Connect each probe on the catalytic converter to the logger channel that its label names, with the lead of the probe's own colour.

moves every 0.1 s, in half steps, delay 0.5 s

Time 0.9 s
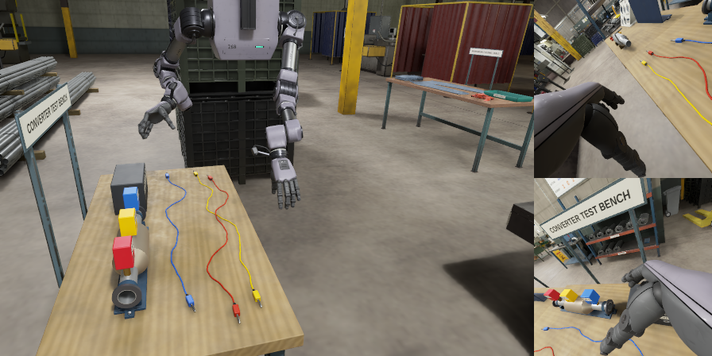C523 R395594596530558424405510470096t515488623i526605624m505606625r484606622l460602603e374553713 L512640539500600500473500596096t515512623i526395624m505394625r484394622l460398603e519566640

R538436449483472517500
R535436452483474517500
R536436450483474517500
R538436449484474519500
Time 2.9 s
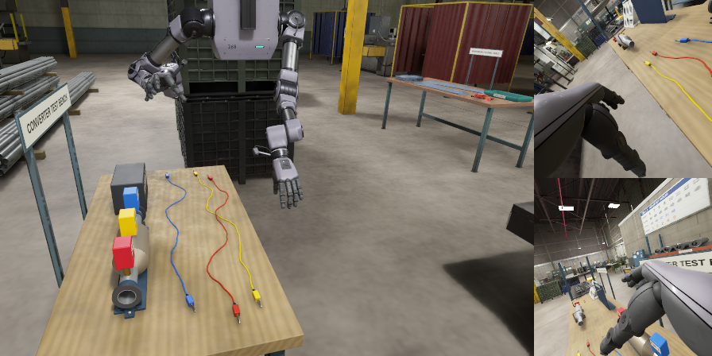C523 R416556567552547429438463430096t515488623i526605624m505606625r484606622l460602603e355554680 L515639537503600496471505596096t515512623i526395624m505394625r484394622l460398603e520566640

L573452461467496477500
L574444463464498476500
L570436464464502476500
L564430465463506475500
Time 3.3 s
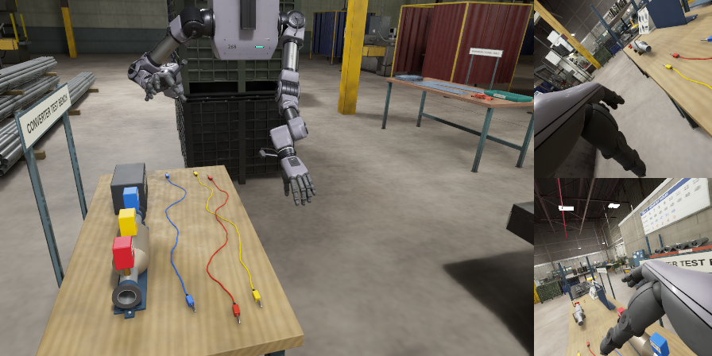C523 R416556567552547429438463430096t515488623i526605624m505606625r484606622l460602603e355554680 L527634530516597481467523592096t515512623i526395624m505394625r484394622l460398603e522566640

L560426468463512475500
L555420471465518474500
L549422476469522473500
L541424481474524474500
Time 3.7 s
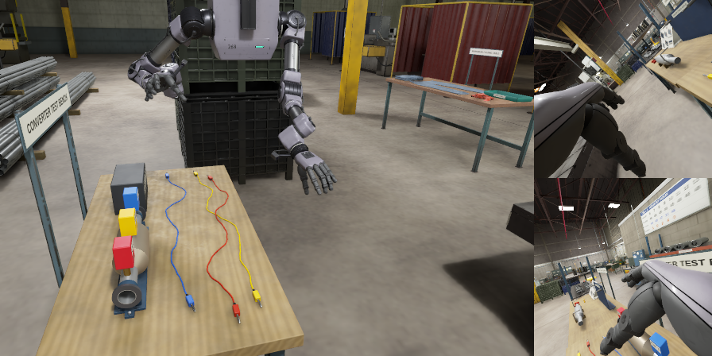C523 R416556567552547429438463430096t515488623i526605624m505606625r484606622l460602603e355554680 L544621521532585458472551581096t515512623i526395624m505394625r484394622l460398603e525567641

L534432489483528475500e519504506
L529442497490530475500e520504508
L528452502499530474500
L530464508507526475500
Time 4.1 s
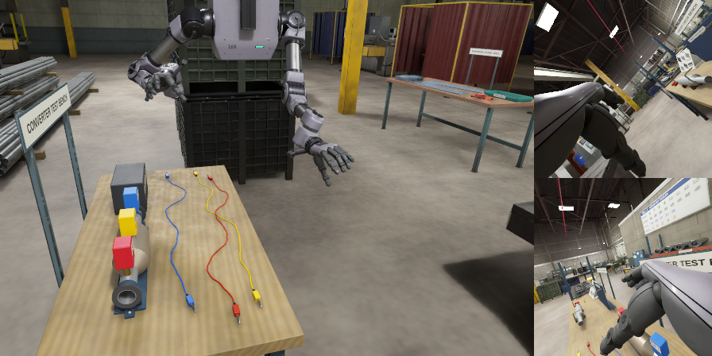C523 R416556567552547429438463430096t515488623i526605624m505606625r484606622l460602603e355554680 L556604514539564434494574567096t515512623i526395624m505394625r484394622l460398603e529567641

L535474515516522477500
L542484522522516480500
L554490528528510481500
L563492534533502482500
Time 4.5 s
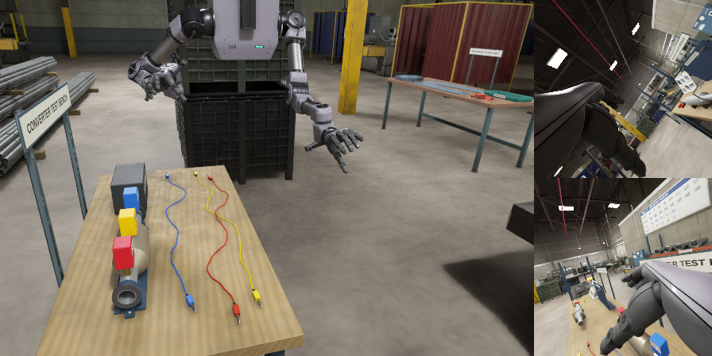C523 R416556567552547429438463430096t515488623i526605624m505606625r484606622l460602603e355554680 L562591512533551421522577559096t515512623i526395624m505394625r484394622l460398603e534568642

L572492540535494483500
L576490547535484483500
L584486554533476484500
L587480559531470485500
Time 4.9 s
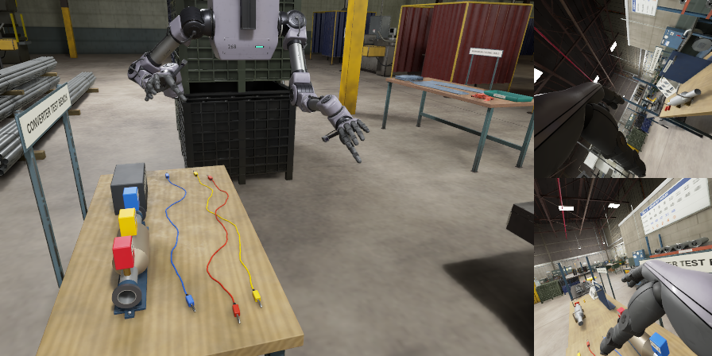C523 R416556567552547429438463430096t515488623i526605624m505606625r484606622l460602603e355554680 L571587516532558425542562566096t515512623i526395624m505394625r484394622l460398603e539568644

L587472561529464485500
L583464564524460486500
L577460566518458487500
L571458567514458488500
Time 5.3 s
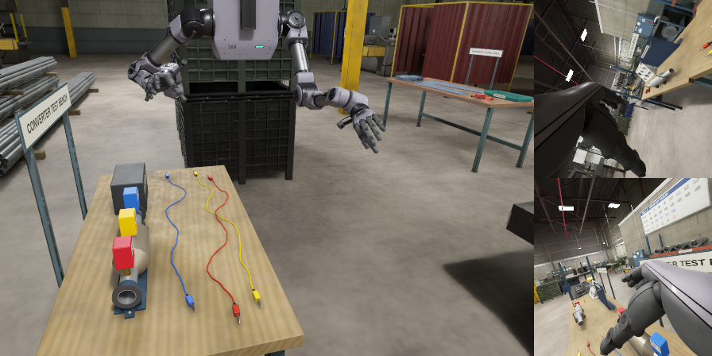C523 R416556567552547429438463430096t515488623i526605624m505606625r484606622l460602603e355554680 L586585526543570443542541581096t515512623i526395624m505394625r484394622l460398603e543568645

L561456563509460489500
L554454560506460488500
L546456556504464488500
L536460548502468489500
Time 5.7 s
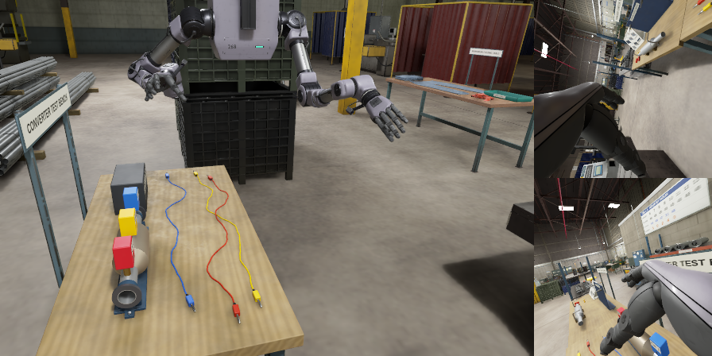C523 R416556567552547429438463430096t515488623i526605624m505606625r484606622l460602603e355554680 L607578542564573475517518597096t515512623i526395624m505394625r484394622l460398603e548568646

L527466542500472490500
L520472532499478491500
L517478527498482494500
L510484518499488496500
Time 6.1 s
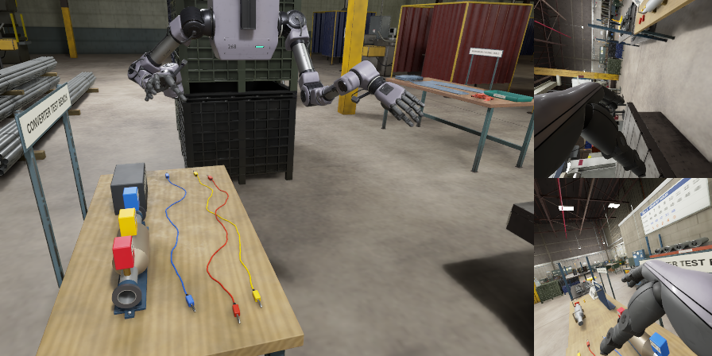C523 R416556567552547429438463430096t515488623i526605624m505606625r484606622l460602603e355554680 L620568557573568498490514599096t515512623i526395624m505394625r484394622l460398603e551568647

L504490509500494497500
hold
hold
hold
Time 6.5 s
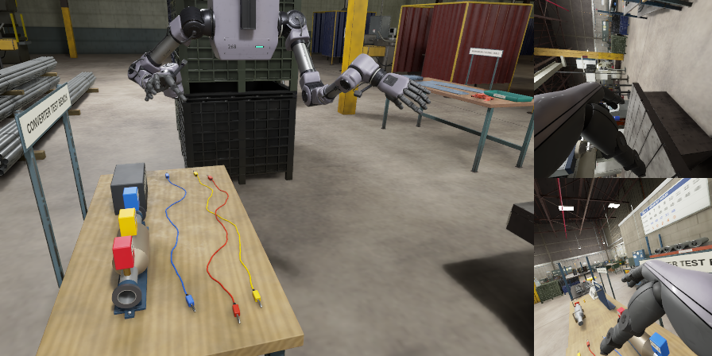C523 R416556567552547429438463430096t515488623i526605624m505606625r484606622l460602603e355554680 L625562565576564511473515595096t515512623i526395624m505394625r484394622l460398603e552568648

Lm500503500
Lm500520498r501513501l501503502
Lm500547483r503539494l505524506
Li500501500m500556459r505561468l512555493
Lm500541454r504552451l512561465
Lm500517466r501526452l507538452
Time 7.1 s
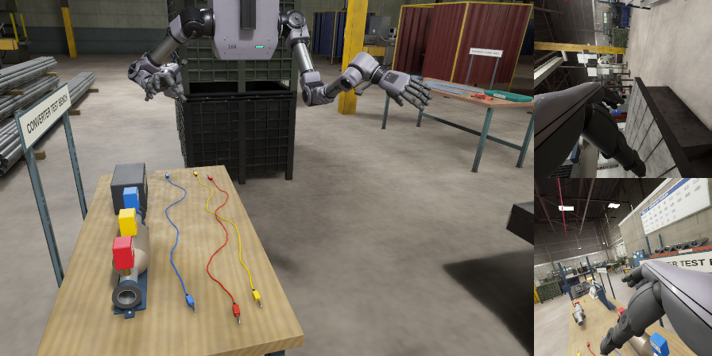C523 R416556567552547429438463431096t515488623i526605624m505606625r484606622l460602603e355554680 L625560567576563513471516594096t515512623i526395624m505394625r484394622l460398603e552568648

Ll502512465
Lr500499490
Lr500500497l500500496
Ll500499497 B500501497
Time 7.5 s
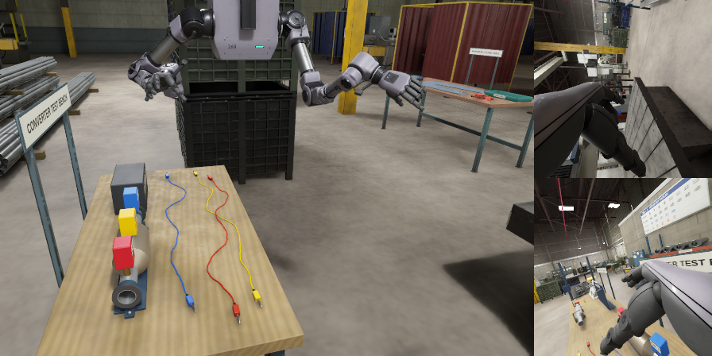C523 R416556567552547429438463431096t515488623i526605624m505606625r484606622l460602603e355554680 L625560566577563513471516594075t515512623i526396625m505448598r488446605l469439606e552568647

B502502491
B503505483
B505507474
B506509466
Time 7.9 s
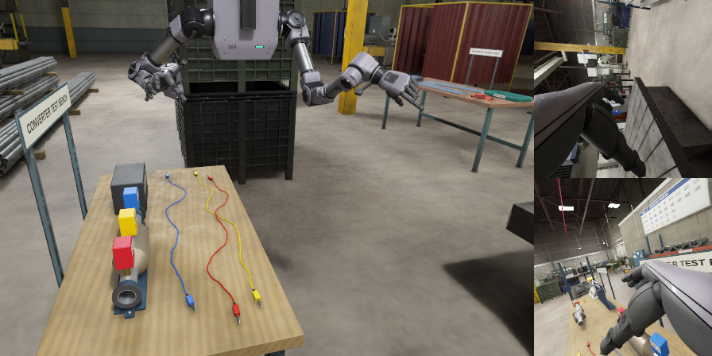C523 R416556567552547429438463431096t515488623i526605624m505606625r484606622l460602603e355554680 L625560566577563513471516594071t515512623i526396624m505457575r489459567l473464562e552568647

B508511458
B509513452
B511515444
B511517439
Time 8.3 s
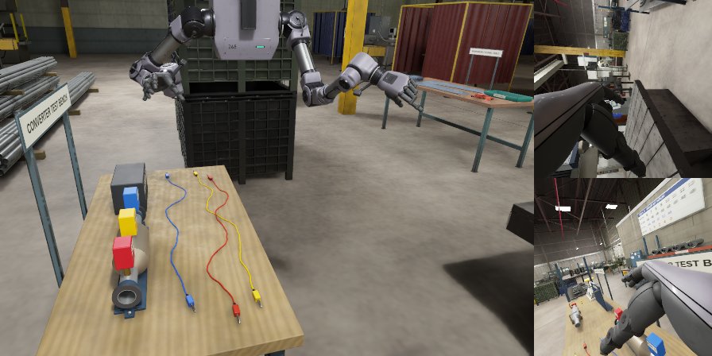C523 R413556569548547426435463433096t515488623i526605624m505606625r484606622l460602603e357554685 L622560559577563510475516596071t515512623i526396624m505457575r489460566l473463560e552568643

B513518433
B514519429
B514520426
B515521421
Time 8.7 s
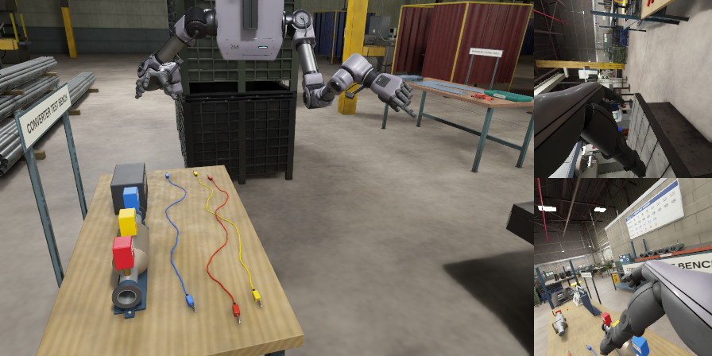C523 R402556576538547420426463443096t515488623i526605624m505606625r484606622l460602603e364554698 L608560536578563499489515598071t515512623i526396624m505457575r489460566l473463560e551568630

B516521418
B516522418
B516522416
B517522416
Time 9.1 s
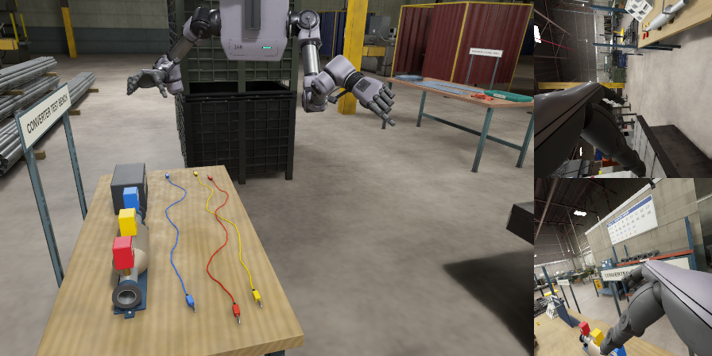C523 R391556587523547415417463458096t515488623i526605624m505606625r484606622l460602603e373554712 L586560511576563485507515599071t515512623i526396624m505457575r489460566l473463560e547568616

B516521420
B515521422
B515521422
B514519427
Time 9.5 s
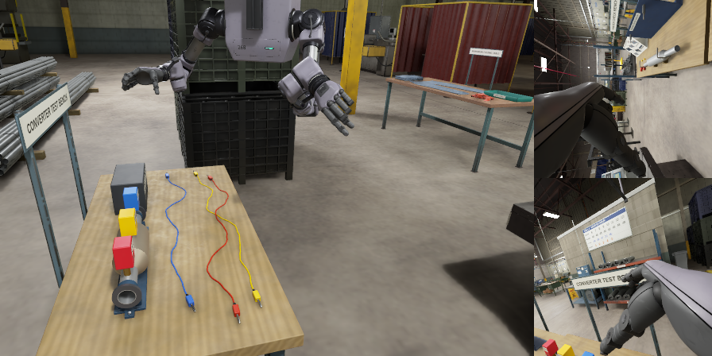C523 R378556609498547412409463482096t515488623i526605624m505606625r484606622l460602603e398554735 L544560481569563464534515593071t515512623i526396624m505457575r489460566l473463560e534568590

B514518430
B513517435
B511516441
B510515446
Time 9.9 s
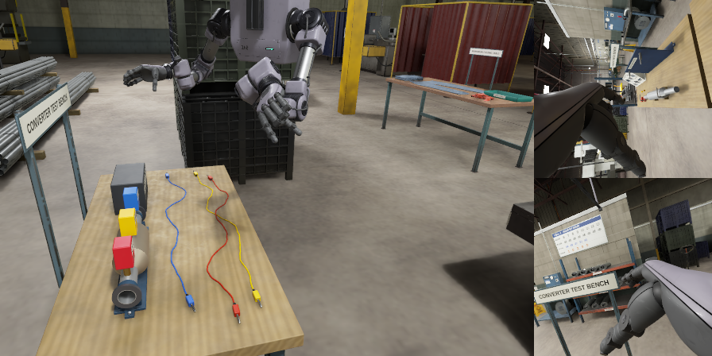C523 R372556628477547415407463504096t515488623i526605624m505606625r484606622l460602603e421554747 L503560465559563449555515582071t515512623i526396624m505457575r489460566l473463560e519568573

B508513454
B507510462
B505508470
B504506477
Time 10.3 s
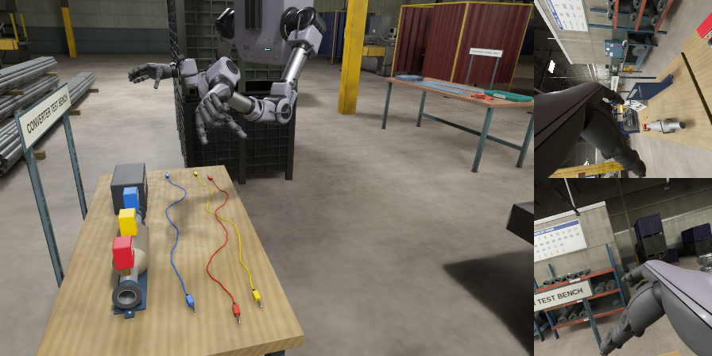C523 R370556646461547421410463523096t515488623i526605624m505606625r484606622l460602603e442554752 L466560460547563438570515569071t515512623i526396624m505457575r489460566l473463560e504568563

B503504486
hold
hold
hold
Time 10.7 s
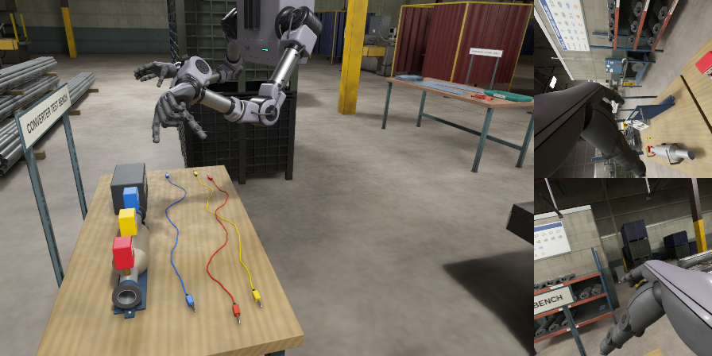C523 R371556656452547426413463533096t515488623i526605624m505606625r484606622l460602603e456554753 L444560461539563433578515560071t515512623i526396624m505457575r489460566l473463560e494568558

hold
hold
R500502500 L500502500
R500508500e500508500 L500508500e500508500
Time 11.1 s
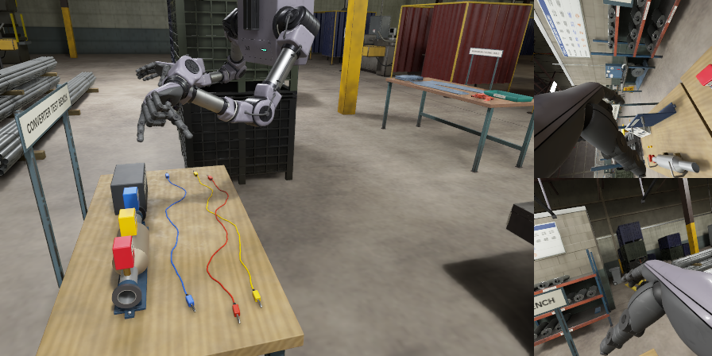C523 R372556658450547428414463535096t515488623i526605624m505606625r484606622l460602603e458554753 L440560461537563432580516558071t515512623i526396624m505457575r489460566l473463560e492568557

R500516500e498516501 L500516500e500516500
R500524500e498524501 L500524500e500524500
R500530500e498532501 L500530500e500532500
R500540500e502540499 L500540500e500540500
R500548500e507548496 L500548500e502544501
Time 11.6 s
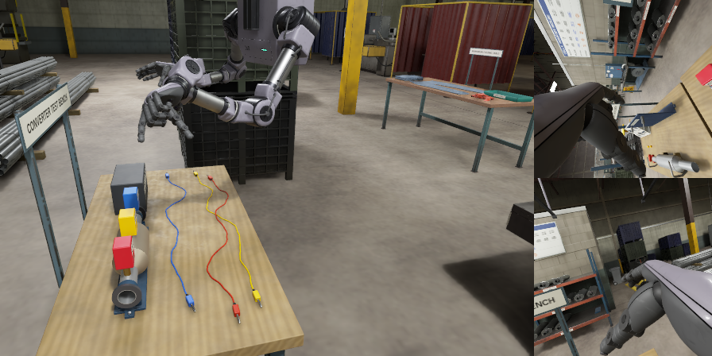C523 R372557658450547428414463535096t515488623i526605624m505606625r484606622l460602603e459555753 L440561461537563432580516558071t515512623i526396624m505457575r489460566l473463560e492569557

R500550500e512552492 L500550500e502544501
R500548500e509550493 L500548500e502544501
R500544500e502544499 L500544500e500542500
R500540500e498540501 L500540500e500542500
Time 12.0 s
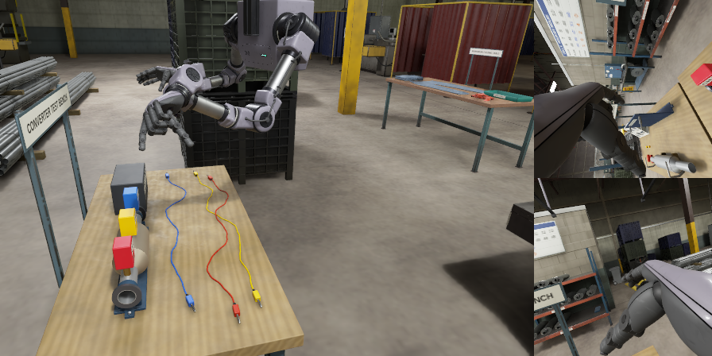C523 R371564658450547428414463536096t515488623i526605624m505606625r484606622l460602603e459562753 L440568461537563432580516558071t515512623i526396624m505457575r489460566l473463560e492575557

R500540500e498540501 L500540500e500542500
R500540500e500540500 L500540500e500540500
R500540500e500540500 L500540500e500540500
R500538500e498538501 L500538500e500540500
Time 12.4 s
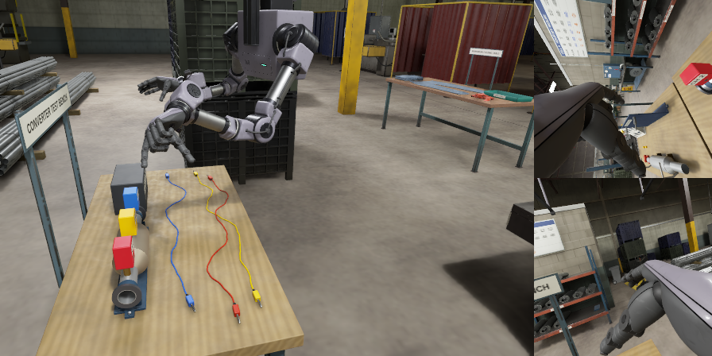C523 R371574658450547428414463536096t515488623i526605624m505606625r484606622l460602603e460572751 L440579461537563432580515558071t515512623i526396624m505457575r489460566l473463560e493585557

R500538500e497538503 L500538500e500540500
R500540500e500540500 L500540500e500540500
R500542500e502542499 L500542500e500542500
R500538500e498540501 L500538500e500540500
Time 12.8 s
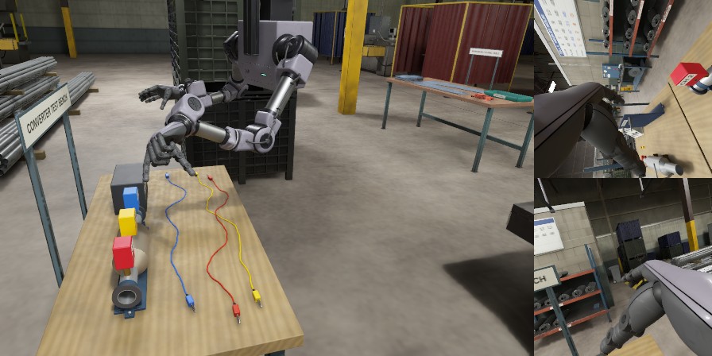C523 R371582659450547428414463536096t515488623i526605624m505606625r484606622l460602603e460579752 L440586461537563432580516558071t515512623i526396624m505457575r489460566l473463560e493592557

R500540500e500540500 L500540500e500540500
R500542500e500542500 L500542500e500542500
R502542499e500542500 L500542500e500542500
R500542500e500542500 L500542500e500542500
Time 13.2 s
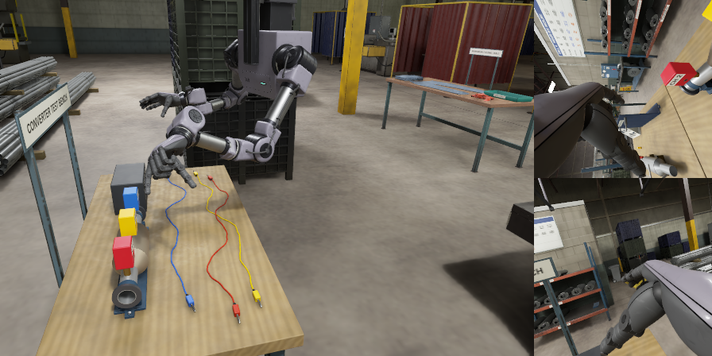C523 R371591658450547428414463536096t515488623i526605624m505606625r484606622l460602603e460588752 L440595461537563432580516558071t515512623i526396624m505457575r489460566l473463560e493600557

R500540500e498540501 L500540500e500540500
R500538500e498538501 L500538500e500538500
R500540500e500540500 L500540500e500540500
R500542500e502542499 L500542500e500542500
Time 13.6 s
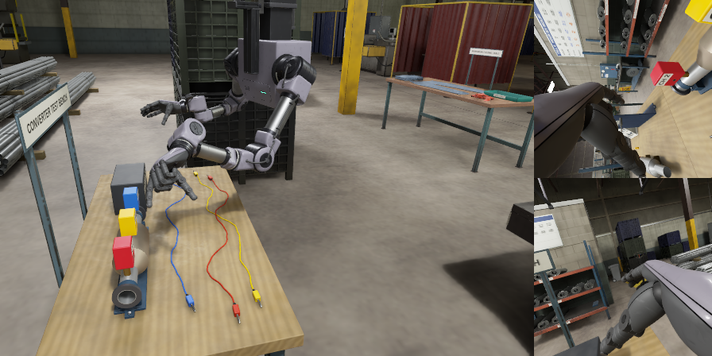C523 R372601658450547428414463535096t515488623i526605624m505606625r484606622l460602603e460599752 L440605461537563432580516558071t515512623i526396624m505457575r489460566l473463560e493611557

R500538500e498540501 L500540500e500540500
R500540500e500540500 L500540500e500540500
R500540500e498538501 L500538500e500540500
R500538500e498538501 L500538500e500540500
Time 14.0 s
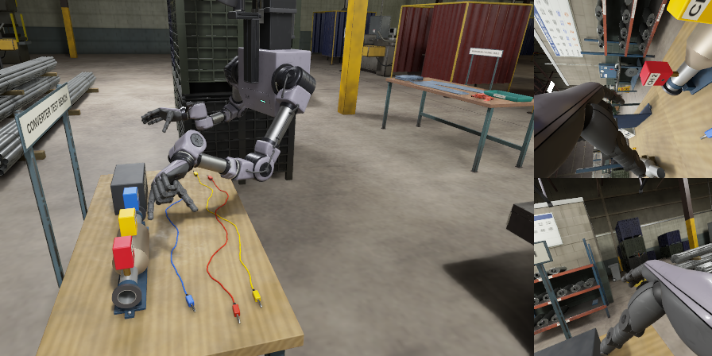C523 R372610658450547428414463535096t515488623i526605624m505606625r484606622l460602603e460608752 L440614461537563432580516558071t515512623i526396624m505457575r489460566l473463560e493620557

R500536500e497538503 L500536500e498538499
R500534500e491534507 L500534500e498540499
R500526500e486524510 L500524500e495534497
R500516500e491516505 L500516500e498520499
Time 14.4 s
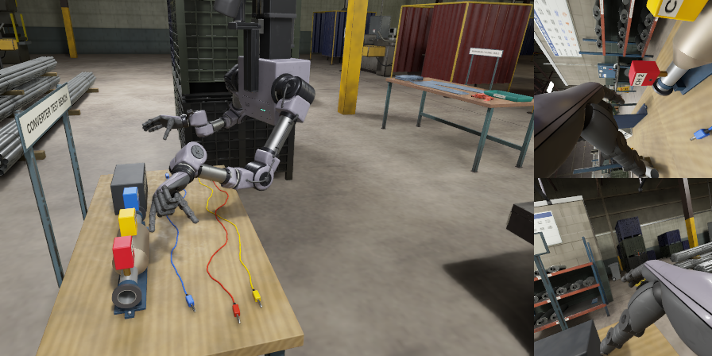C523 R371617658450547428414463536096t515488623i526605624m505606625r484606622l460602603e460614752 L440622461537563432580516558071t515512623i526396624m505457575r489460566l473463560e493627557

R500508500e498508501 L500508500
Re502502499
L500502500
hold
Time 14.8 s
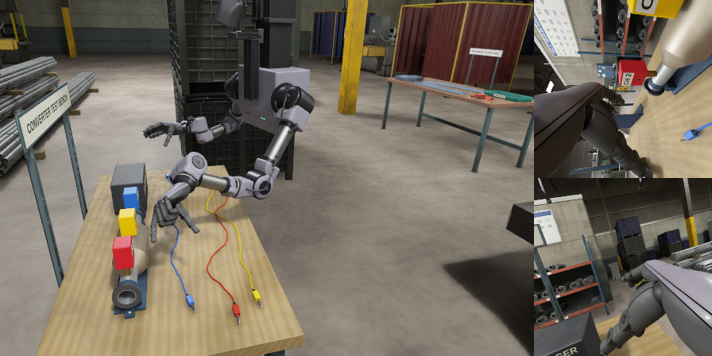C523 R372625658450547428414463536096t515488623i526605624m505606625r484606622l460602603e458623753 L440630461537563432580516558071t515512623i526396624m505457575r489460566l473463560e492637557

hold
hold
E511497
E533490
E563481
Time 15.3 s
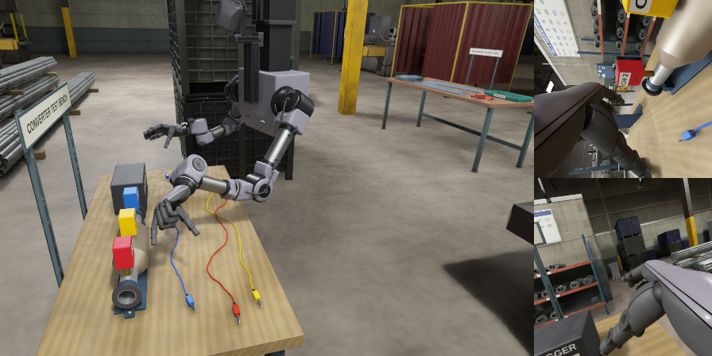C523 R372626658450547428414463535096t515488623i526605624m505606625r484606622l460602603e458624753 L440630461537563432580516558071t515512623i526396624m505457575r489460566l473463560e492638557

E594471
E622462
E643456
E655453
E659451
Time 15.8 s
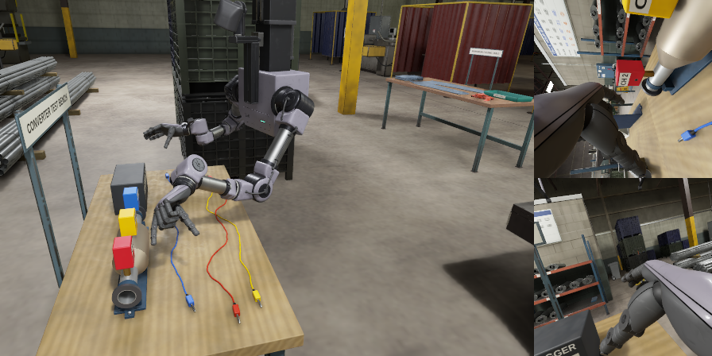C523 R372626658450547428414463535096t515488623i526605624m505606625r484606622l460602603e458624753 L440631461537563432580516558071t515512623i526396624m505457575r489460566l473463560e492638557

E653453
E639457
E616465
E587474
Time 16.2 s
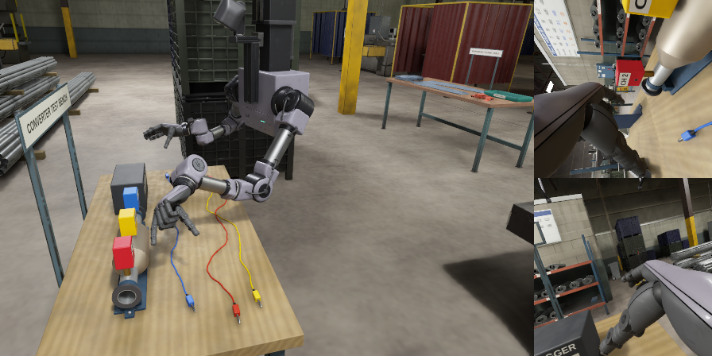C523 R372626658450547428414463535096t515488623i526605624m505606625r484606622l460602603e458624753 L440631461537563432580516558071t515512623i526396624m505457575r489460566l473463560e492638557

E552484
hold
hold
hold
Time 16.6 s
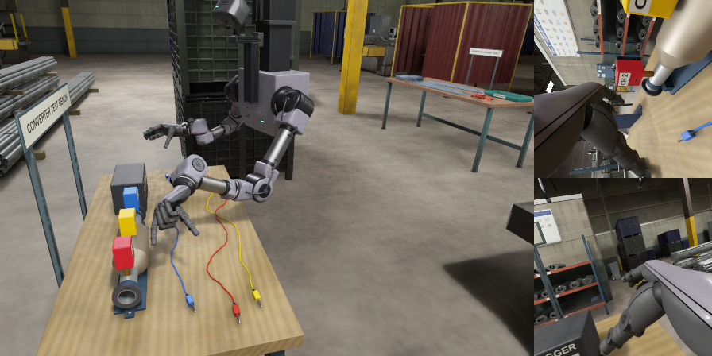C523 R372626658450547428414463535096t515488623i526605624m505606625r484606622l460602603e458624753 L440631461537563432580516558071t515512623i526396624m505457575r489460566l473463560e492638557

hold
hold
hold
L505516492t500499500i499505501
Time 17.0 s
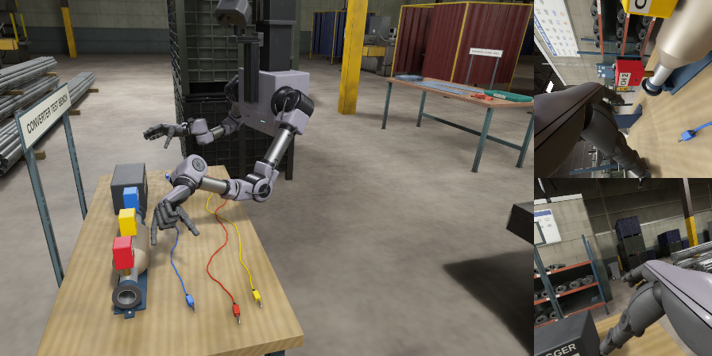C523 R372626658450547428414463535096t515488623i526605624m505606625r484606622l460602603e458624753 L440631461537563432580516558071t515512623i526396624m505457575r489460566l473463560e492638557

L511536485499502498500t500496501i499509501
R500500500 L519558476497504499500t500492501i499512501
L522574468497504499500t500490501i499511500
L525578465497504499500t500489500i499511500
L526576467497504499500t500489500i499511500
L522564473t500489500i499511500
